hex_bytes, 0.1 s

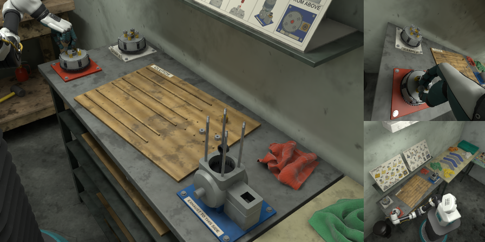R -459 657 1336, 0 100 0, 100 0 5, 15, tips 12 31 124, 24 60 125, 7 62 125, -10 41 58, -22 40 53. Base. Camera 759, 0 61 79, 100 0 0

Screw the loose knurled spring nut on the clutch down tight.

8008008008037FF5AFD808008008008008008008008008008027FF813800800800800800800
